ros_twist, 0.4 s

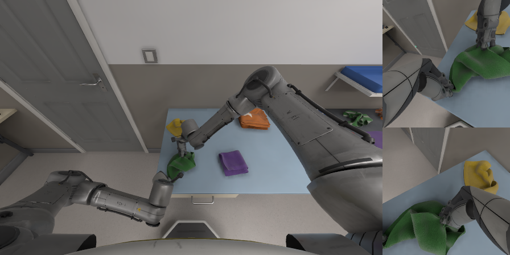R 530 58 814, -45 -2 -89, 82 39 -42, 0, tips 17 41 135, 26 53 135, 7 54 136, -11 52 132. L 373 119 785, 7 -28 -96, -68 -71 15, 0, tips 17 -40 136, 27 -54 136, 6 -54 136, -11 -51 132. Base. Head 0 48. Camera 134 1 1499, 67 0 -75, 0 -100 0

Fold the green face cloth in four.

right_twist: {linear: {x: -0.002, y: 0.000, z: 0.009}, angular: {x: 0.00, y: 0.00, z: 0.00}}
right_gripper: {position: 0.000}
right_thumb: {thumb_x: 0.000, thumb_y: 0.000, thumb_z: 0.000}
right_index: {index_x: 0.000, index_y: 0.000, index_z: 0.000}
right_middle: {middle_x: 0.000, middle_y: 0.000, middle_z: 0.000}
right_ring: {ring_x: 0.000, ring_y: 0.000, ring_z: 0.000}
left_twist: {linear: {x: 0.002, y: -0.001, z: 0.009}, angular: {x: -0.01, y: 0.01, z: -0.03}}
left_gripper: {position: 0.000}
left_thumb: {thumb_x: 0.001, thumb_y: -0.002, thumb_z: 0.000}
left_index: {index_x: 0.000, index_y: 0.000, index_z: 0.000}
left_middle: {middle_x: 0.000, middle_y: 0.000, middle_z: 0.000}
left_ring: {ring_x: 0.000, ring_y: 0.000, ring_z: 0.000}
cmd_vel: {linear: {x: 0.000, y: 0.000}, angular: {z: 0.000}}
head: {pan: 0.00, tilt: 0.00}
